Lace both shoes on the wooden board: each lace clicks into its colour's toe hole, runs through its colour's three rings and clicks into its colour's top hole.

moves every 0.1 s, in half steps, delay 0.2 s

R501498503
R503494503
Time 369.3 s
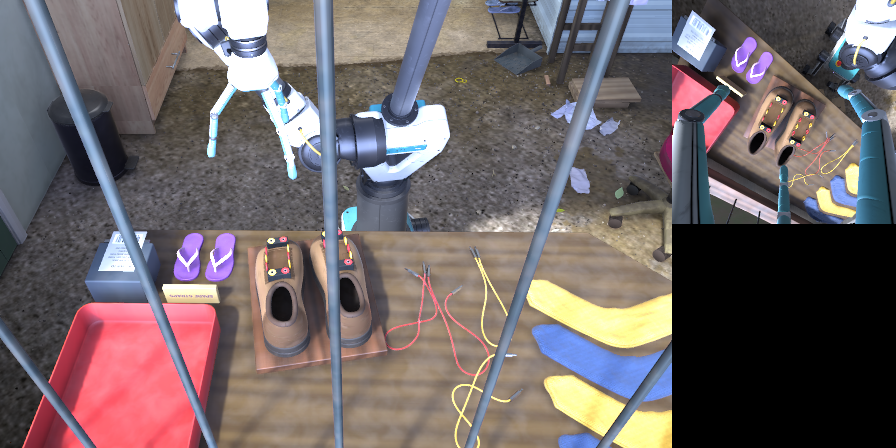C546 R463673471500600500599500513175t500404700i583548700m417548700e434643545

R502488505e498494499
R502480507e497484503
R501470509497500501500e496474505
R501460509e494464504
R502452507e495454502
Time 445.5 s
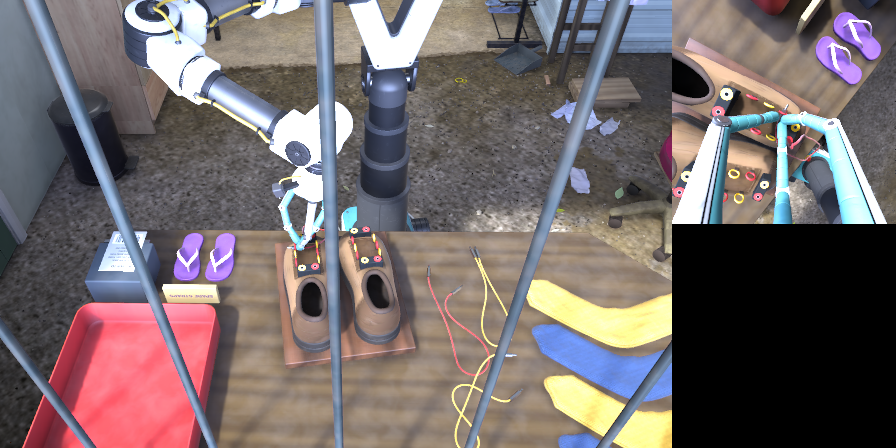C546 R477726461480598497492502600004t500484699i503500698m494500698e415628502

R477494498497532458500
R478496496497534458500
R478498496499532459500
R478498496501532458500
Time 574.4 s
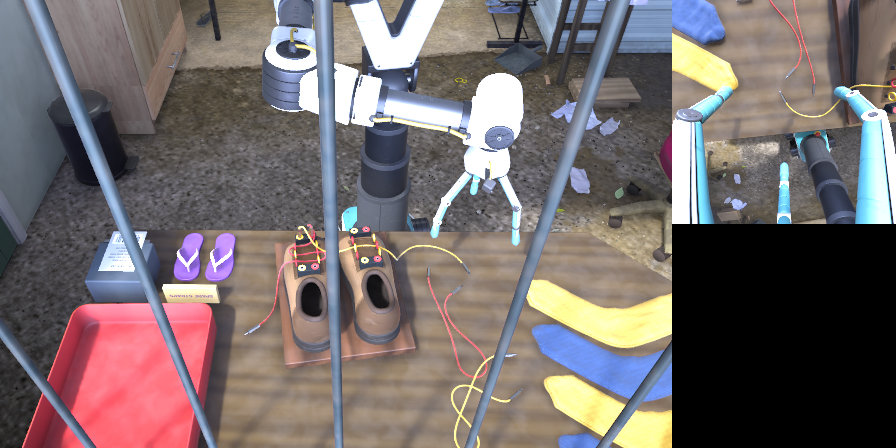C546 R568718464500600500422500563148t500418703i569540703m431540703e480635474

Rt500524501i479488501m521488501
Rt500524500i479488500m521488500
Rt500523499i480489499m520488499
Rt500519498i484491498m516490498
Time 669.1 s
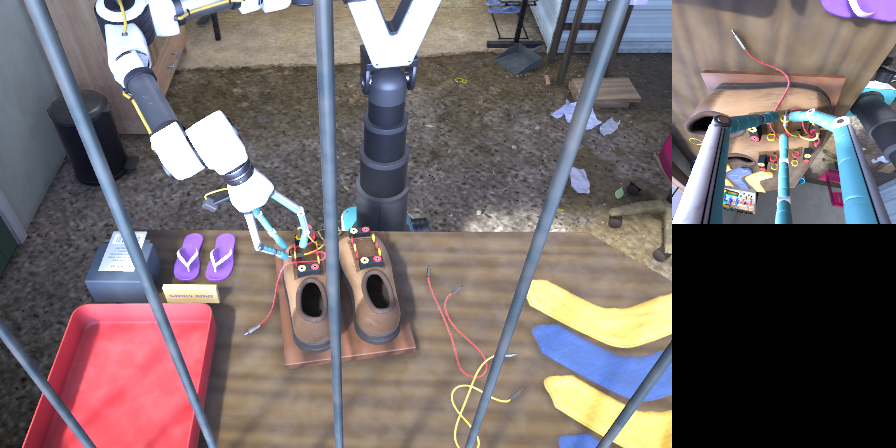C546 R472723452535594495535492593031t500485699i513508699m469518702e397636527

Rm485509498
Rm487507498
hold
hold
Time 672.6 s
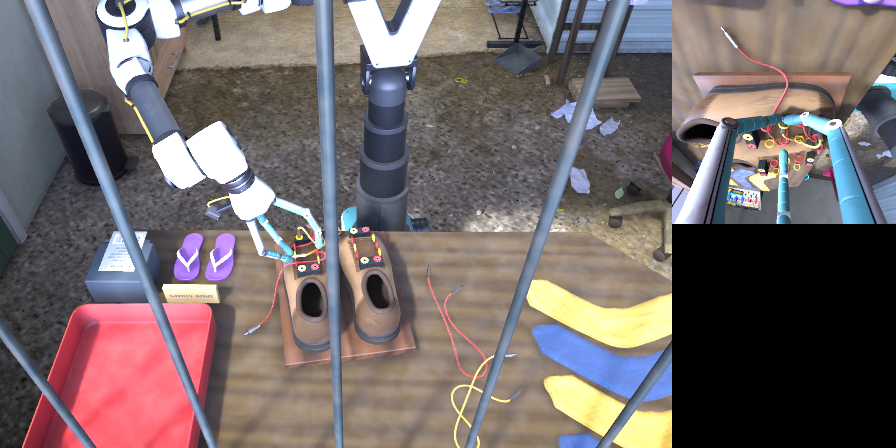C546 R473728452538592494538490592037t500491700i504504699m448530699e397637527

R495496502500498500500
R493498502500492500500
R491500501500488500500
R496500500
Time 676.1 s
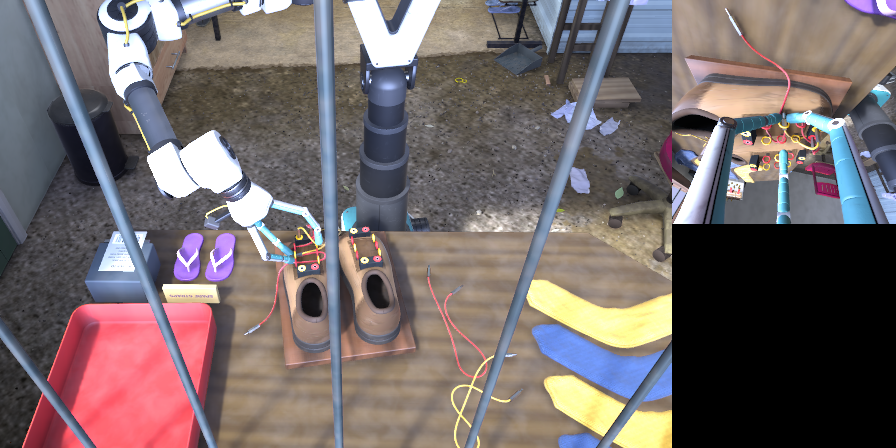C546 R474728452542591501523488597040t500491700i508506700m448530699e398638525

Ri495493497
Ri496492496
hold
hold
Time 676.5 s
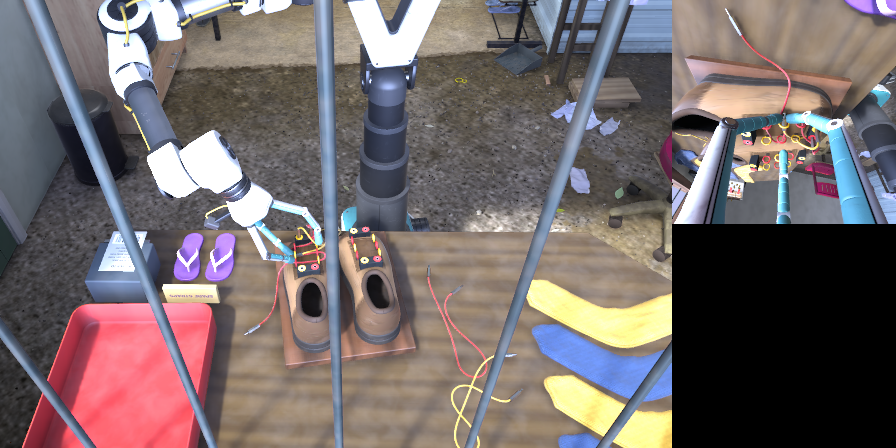C546 R474728452542591501523488597039t500491700i507505700m448530699e398638525

hold
R497498501499498502500
R492496499498496506500
R486494497496492509500
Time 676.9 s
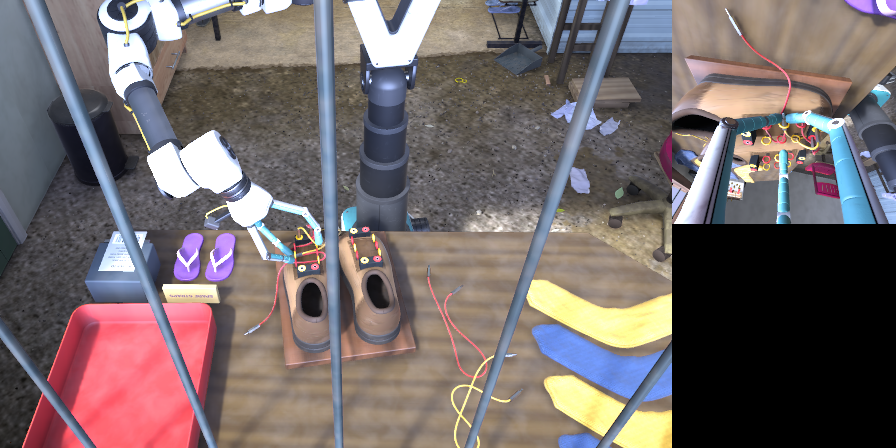C546 R474728452542591501523488597039t500491700i508505699m448530699e398638525

R485492494497488514500
R486492492496486516500
R488492493496486516500
R491492496496492511500
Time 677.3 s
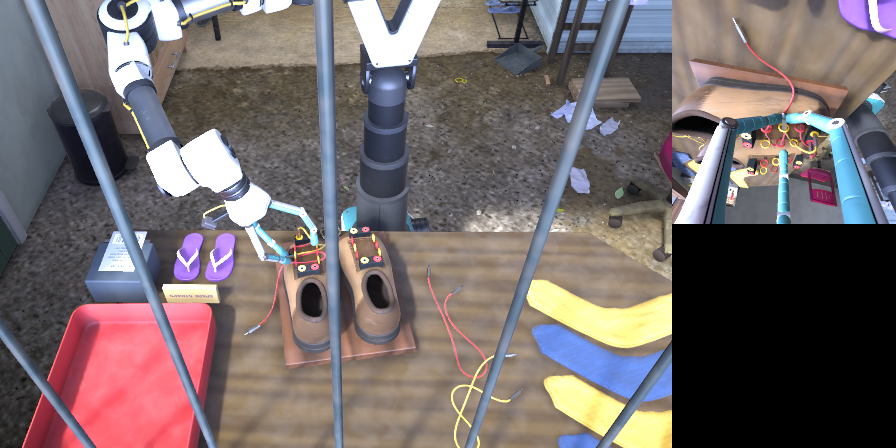C546 R471728451536593502518491598039t500491700i508505699m448530699e399637523

R496494500
hold
hold
hold
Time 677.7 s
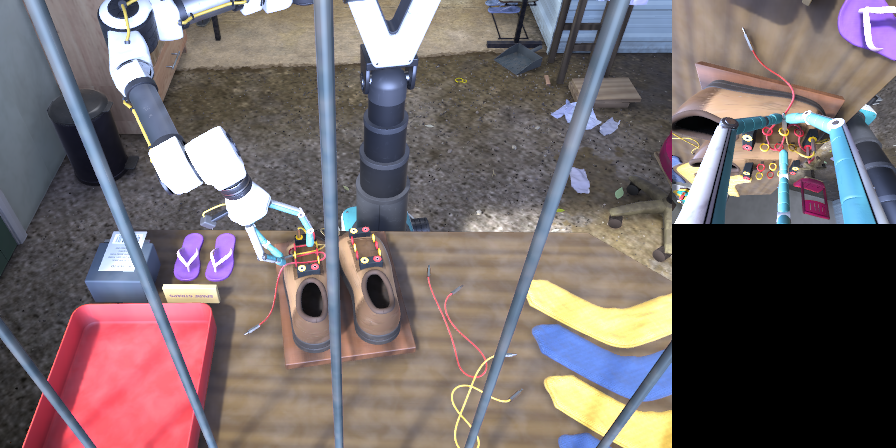C546 R469728450531595501515494599039t500491700i508505699m448530699e399636522

hold
R498494499
R495490496
R490488492
R488486491
R482486491501500503500
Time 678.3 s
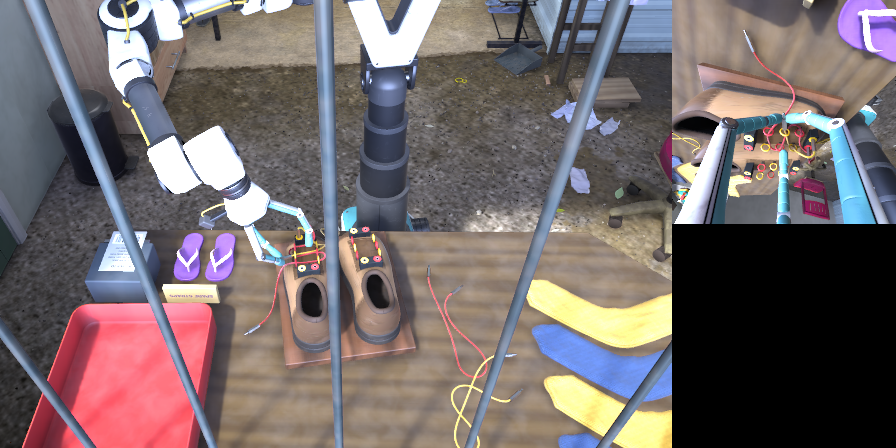C546 R468727450531595501515494599039t500491700i508505699m448530699e399636522

R477486493502504507500
R475482499504514519500
R472476506506522530500
R468468511504528538500
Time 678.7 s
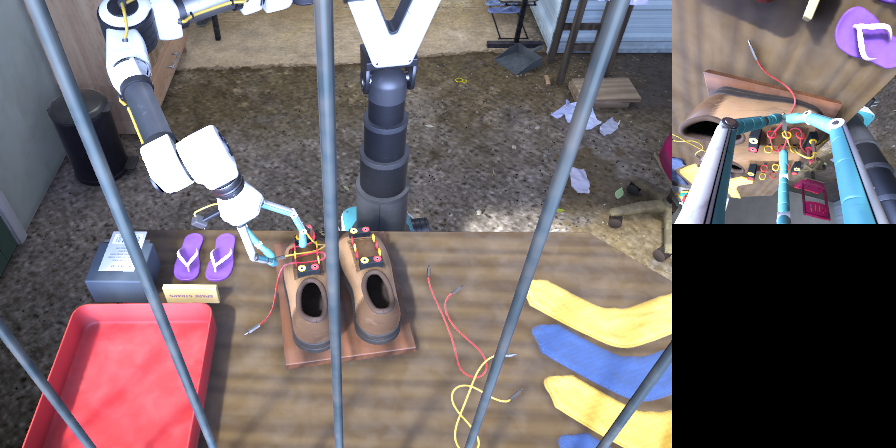C546 R464725448528596501518494598039t500491700i508505699m448530699e399635522

R461464511504528538500
R450456506502522533500
R441450503501514524500
R430444499501508515500
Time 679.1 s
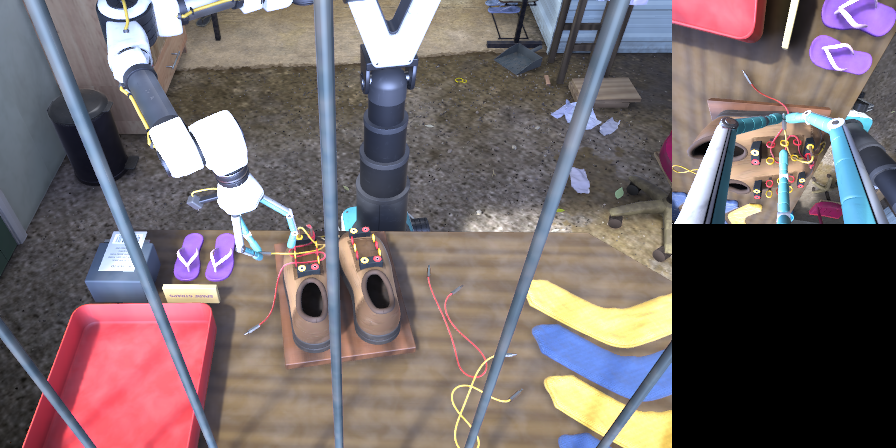C546 R456720449508600500533497594039t500491700i508505699m447530699e400632521

R422440496501502509500
R419438494500498506500
R417436493500496506500
R417434492499496504500e489486528
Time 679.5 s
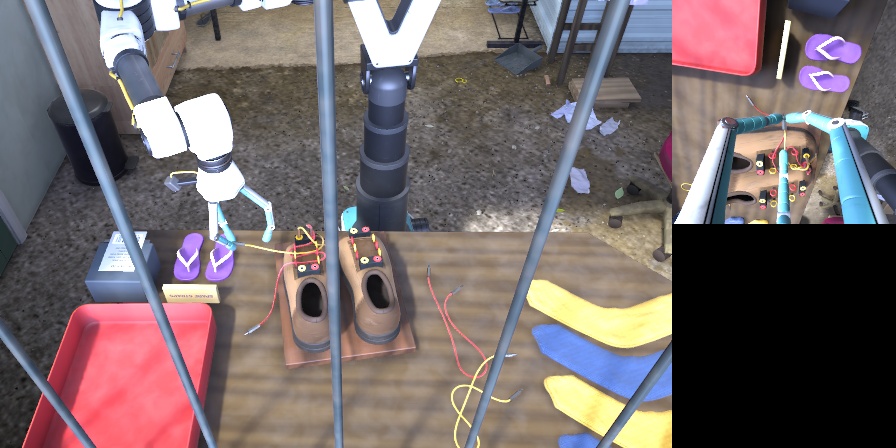C546 R443711448501600500536499593039t500491700i508505699m447530699e398630525

R417434492499496504500e491482524
R417434492499496504500e490488520
R417434493500496504500e493492517
R417436493500496504500e495494513
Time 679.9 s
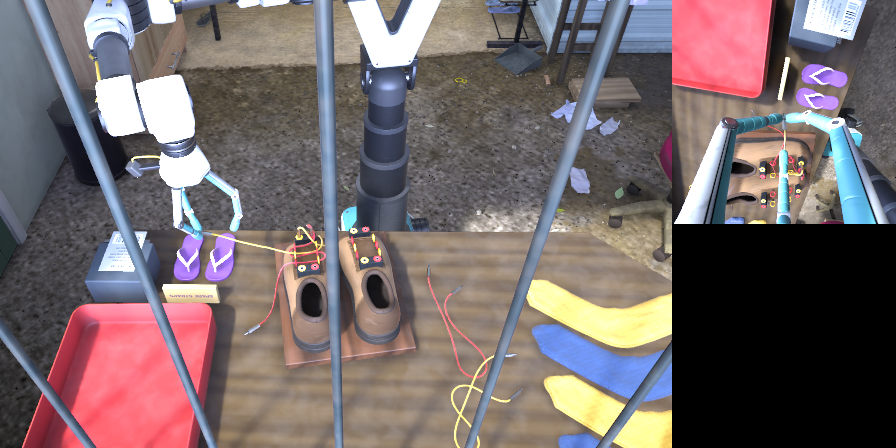C546 R429700446499600500534501594039t500491700i508505699m447530699e396627529

R417436493500496504500e498492506
R417436492499496504500e499492504
R421438493499496504500e500490500
R436448494499496504500e502486501
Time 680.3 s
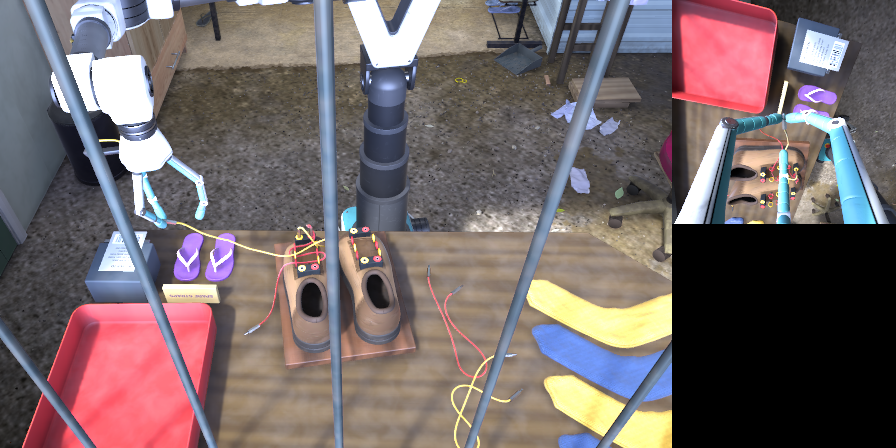C546 R414690444498600500532501595039t500491700i508505699m447530699e395626531

R454462497e502490494
R477476500
hold
R499494502501500503500
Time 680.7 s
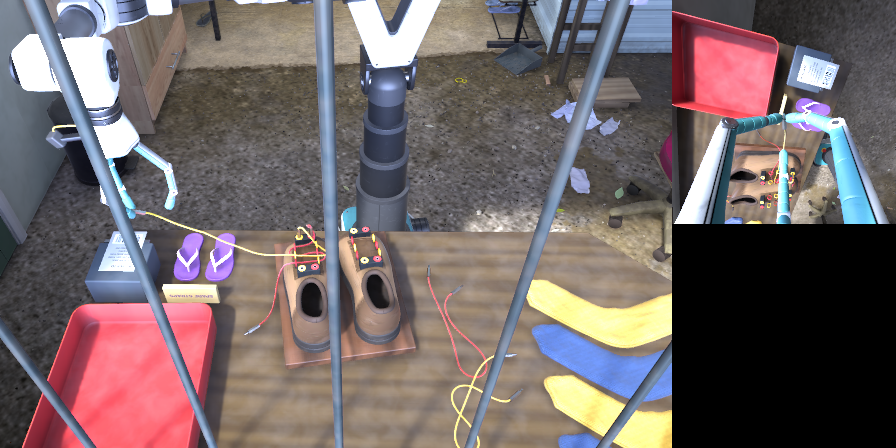C546 R405683443497600499530502595039t500491700i508505699m447530699e395624531

R501496503
hold
hold
hold
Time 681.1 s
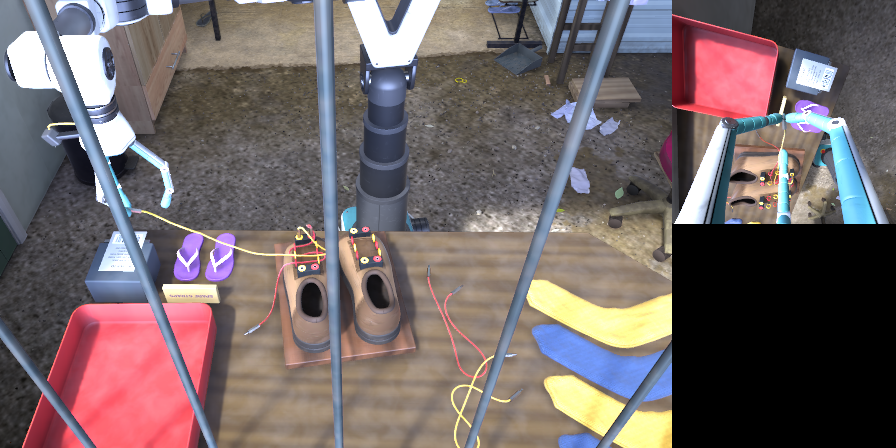C546 R404683443496600500530502595039t500491700i508505699m447530699e395624531

hold
hold
hold
hold
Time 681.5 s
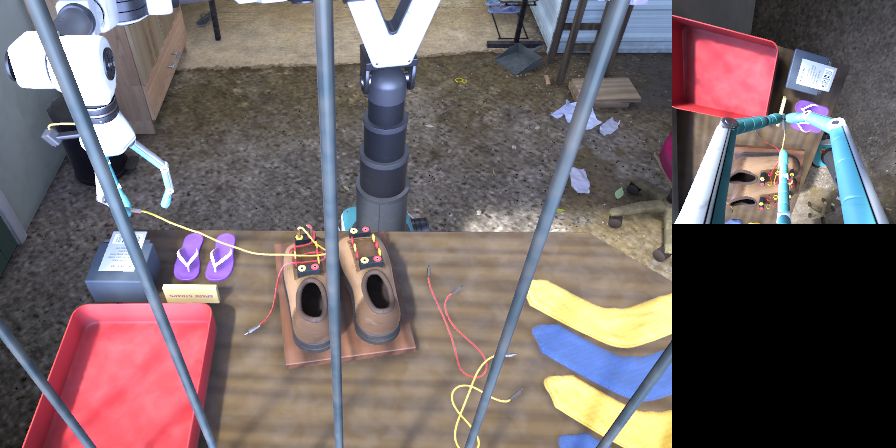C546 R404683443496600500530502595039t500491700i508505699m447530699e395624531

hold
R515494499498502499500
R533488493499504497500
R564480484498506495500
R594472474498510493500
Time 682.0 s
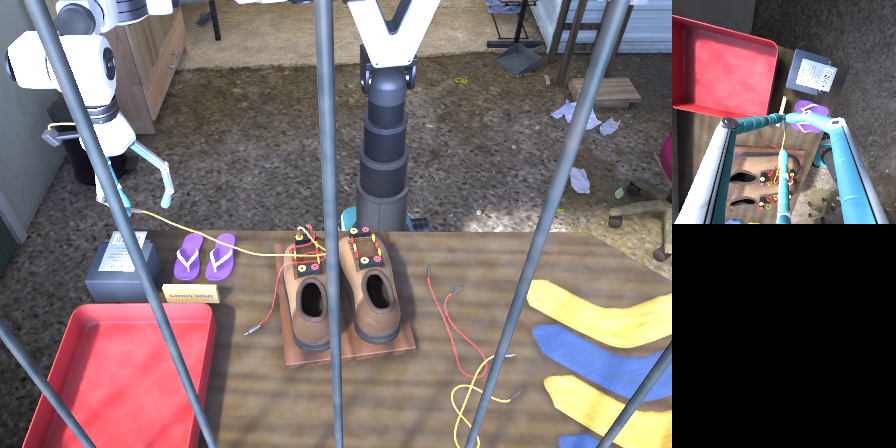C546 R405683442496600499531502595039t500491700i508505699m447530699e396624530

R616466468497512490500
R628462464497514490500
R632462463498516489500
R631466467498516489500e536480445
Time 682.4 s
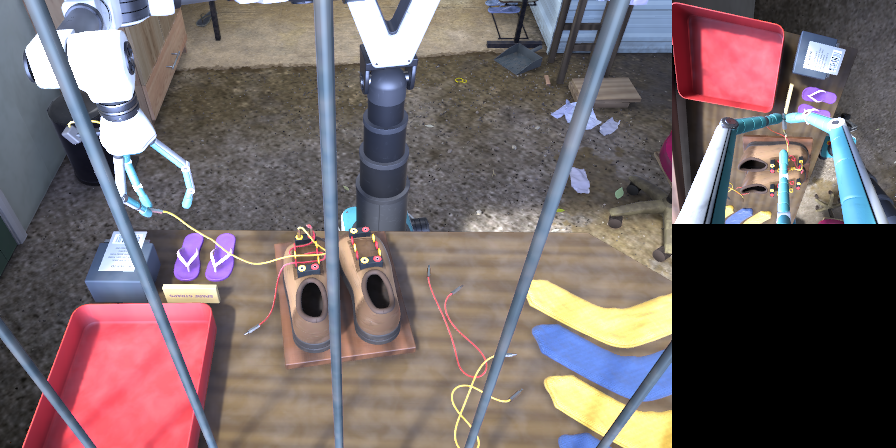C546 R420678438500600498536502593039t500491700i508505699m447530699e400621523

R619480475500516489500e533482455
R602496486500516489500
R580518503500516489500
R560542517498516489500
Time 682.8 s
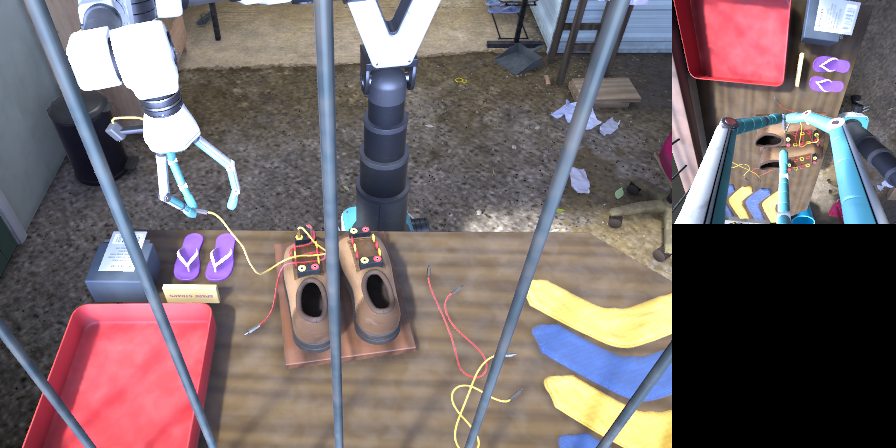C546 R442674432505600498544500590039t500491700i508505699m447530699e405618515

R536568535498516489500
R516588547498516489500
R503604559500516489500
R494612564501516487500
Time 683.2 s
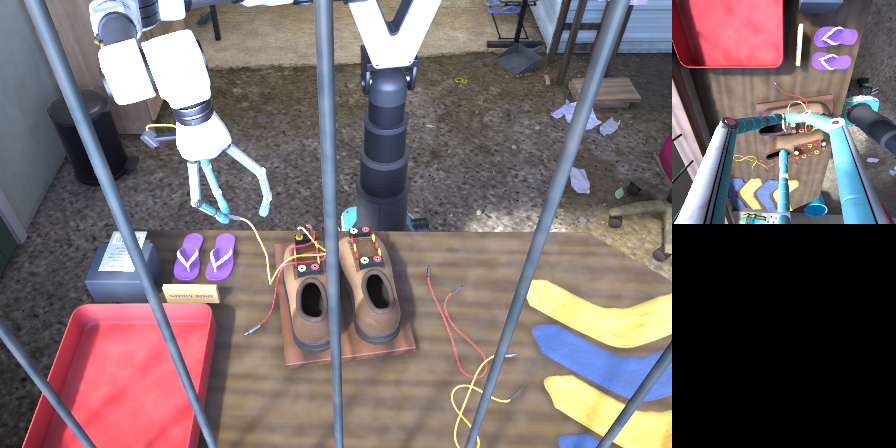C546 R451682435511599496553497585039t500491700i508505699m447530699e403622518

R491618567501516487500
R488620568501514487500
R488620570502514490500
R488620568502516490500
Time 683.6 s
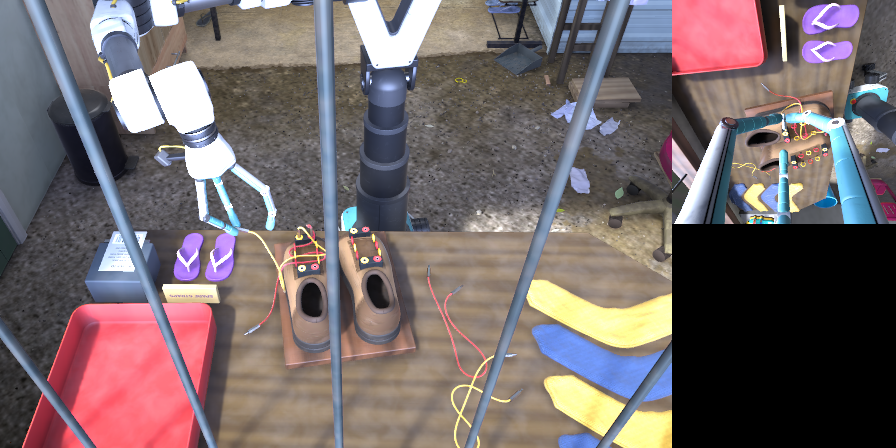C546 R451701445517598495560493580039t500491700i508505699m447530699e396630529

R489618567502516490500
R491612563502514490500
R493596547
R495578528
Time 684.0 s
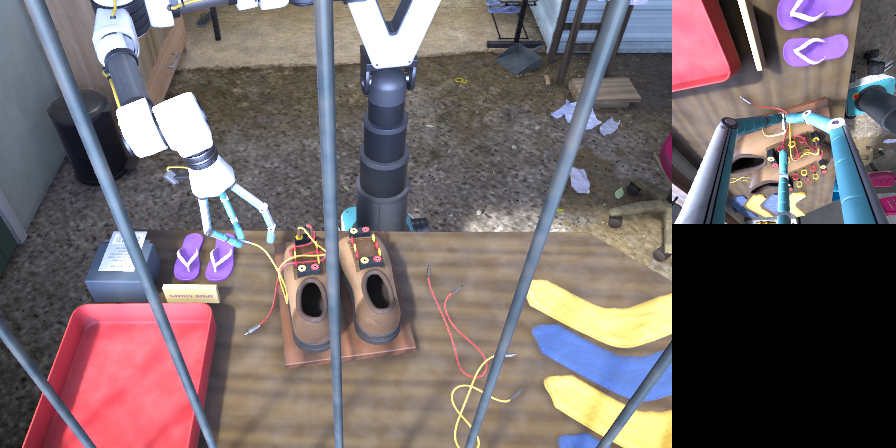C546 R448722456523597495566489574039t500491700i508505699m447530699e392635539

R498566512500502500500
R500558506e504504484
R500556504501500503500
R499554504500500504500
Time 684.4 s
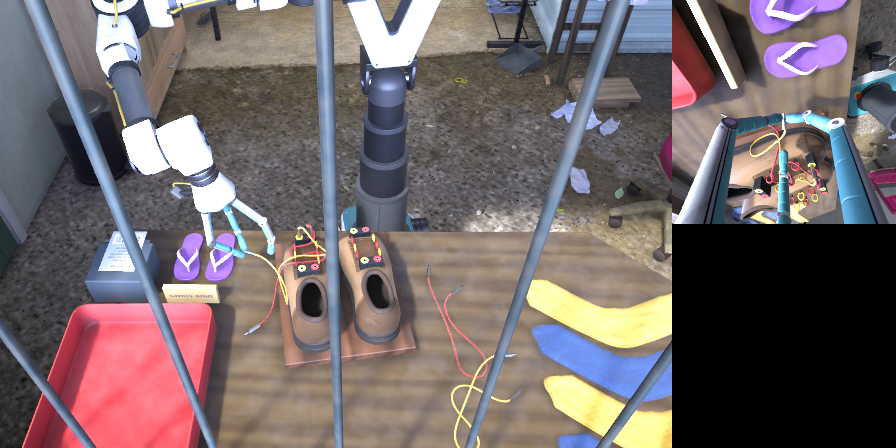C546 R448736460524597494568487572039t500491700i508505699m447530699e392637540

R499554504
R499554504
R499548504499500502500
R501538503
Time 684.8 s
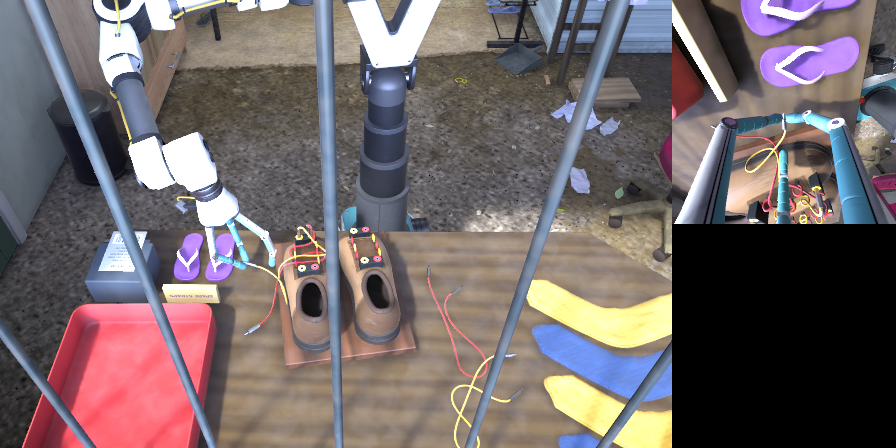C546 R447746461523597495568488572039t500491700i508505699m447530699e393638536

R501522503
R501508503499502502500
hold
R503498503
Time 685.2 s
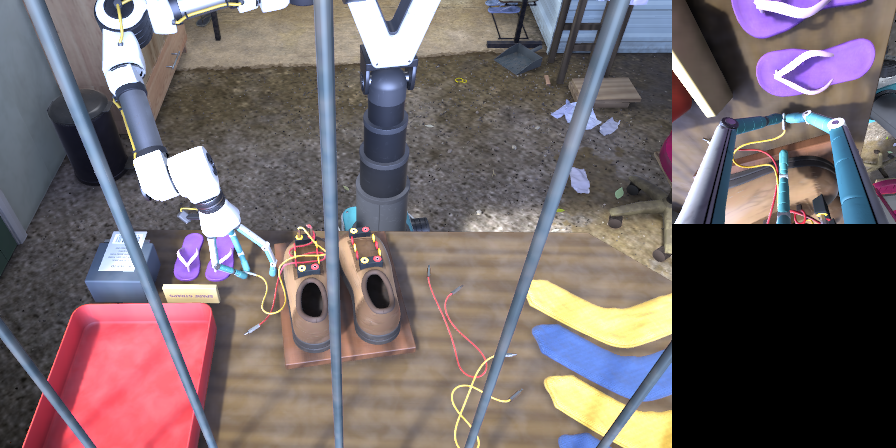C546 R447752461522597495568488572039t500491700i508505699m447530699e394639534

hold
hold
Rt500490499i507504500m518490500
Rt500493498i510506500m516491501
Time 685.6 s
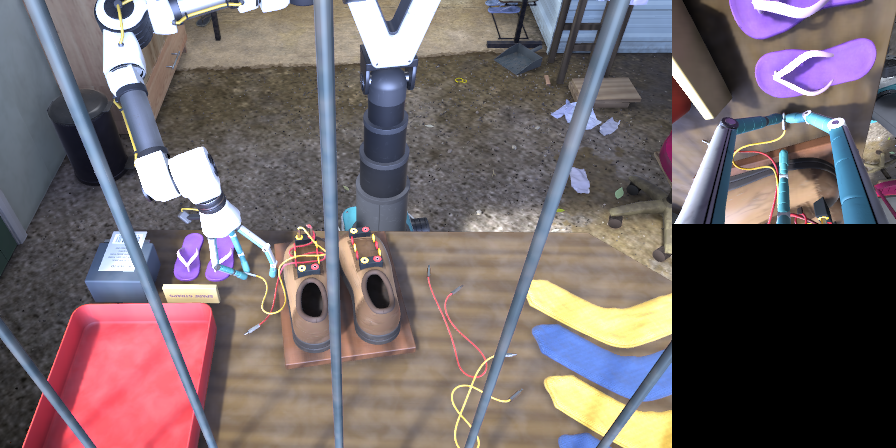C546 R447752461522597494569489571039t500491700i508505699m447530699e394639534

Rt500493497i511507500m515492501
Rt500495500i503502500m513493501
Rt500498502i498499501m513492500
Ri492495502m514492500
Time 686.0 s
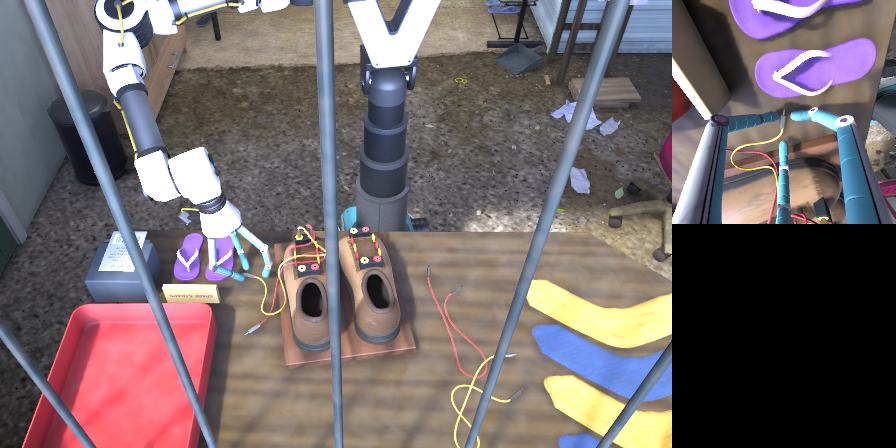C546 R447752461522597494569489571038t500482698i517510699m467519700e394639534

Rt500502501i492495502m514492499
Rt500502501i491494501
Rt500502501i494495499
Ri499498498
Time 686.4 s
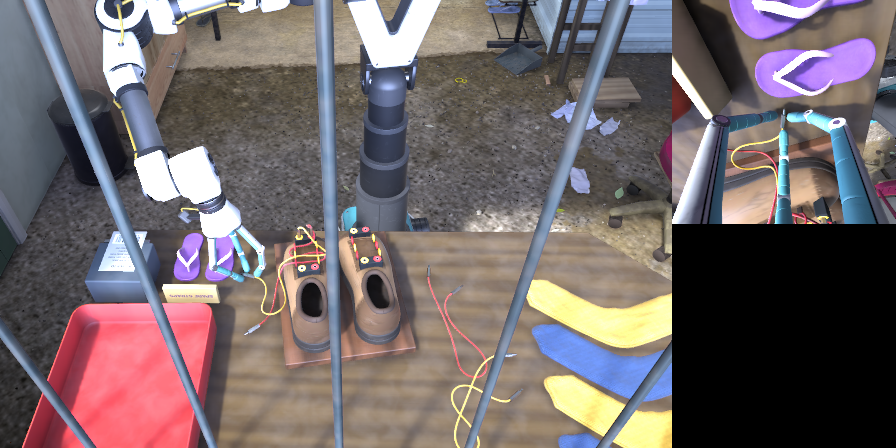C546 R447752461522597494569489571017t500483700i508505701m485509700e394639534

Ri504502498
Rt500499500i506504500
Rt500498500
Rt500497499i503502500
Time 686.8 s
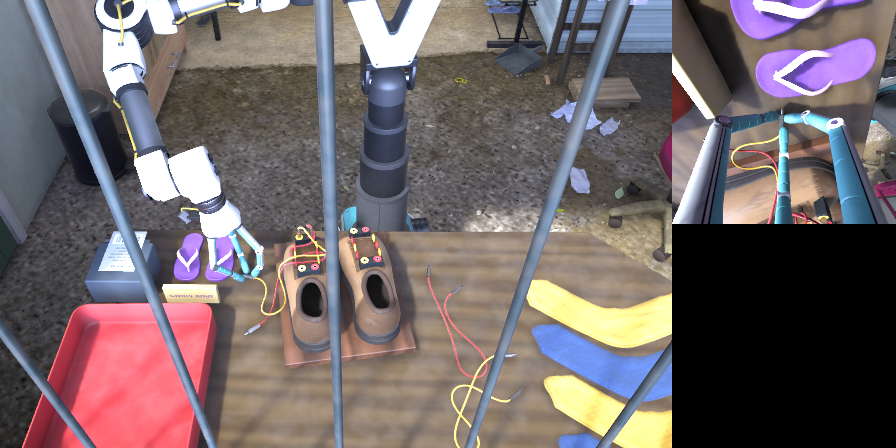C546 R446752460521597494569489571016t500484700i509505699m486508700e394639534

R503494503t500503499i502502500m502499500
R501482503
R504474500503508503500
R509472499507522509500
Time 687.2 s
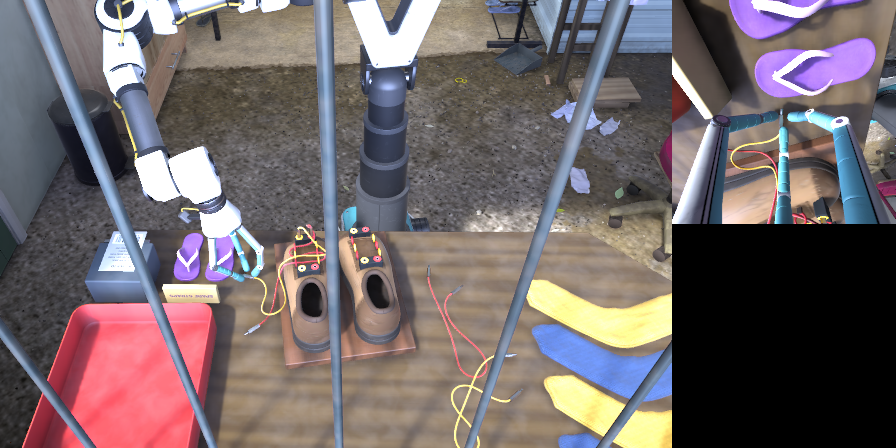C546 R447751461522597494569489572016t500485699i512507699m487507699e394639535

R514478497511540515500t500499500
R519484495515554521500
R520492493514562525500
R520496493511564526500e528490440
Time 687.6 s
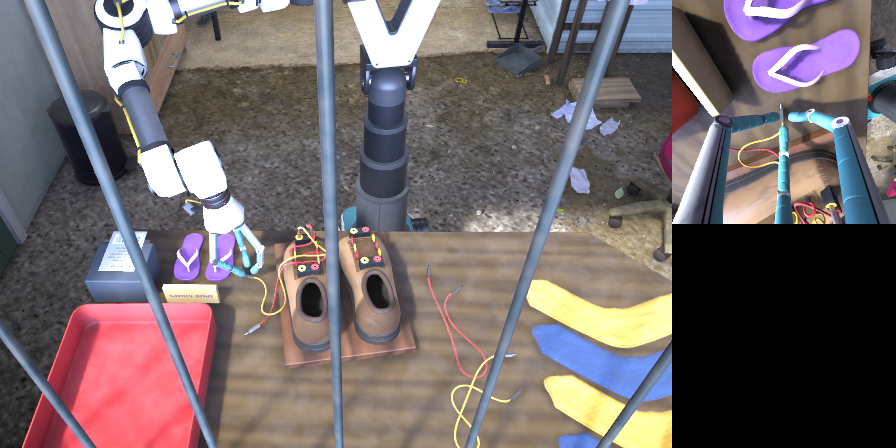C546 R448748460514599497582491557016t500485699i512507699m488507699e395638531

R515498495508552523500
R510496497505532515500
hold
hold
